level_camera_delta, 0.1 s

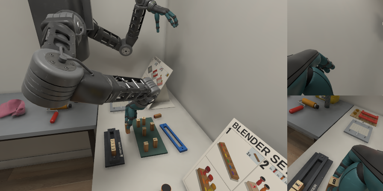R -72 455 613, -22 93 -29, -35 20 92, 6, tips 15 31 124, 16 59 125, 6 45 64, -10 42 56. L 131 64 1031, 34 94 -4, -74 29 61, 96, tips 15 12 123, 21 -106 124, 4 -106 125, -13 -107 122. Base. Camera 562, 0 44 90, 100 -1 0

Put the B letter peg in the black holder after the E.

R493495498497537499494t501512496i502487495m500500500r500500500 L500500500 B500500500
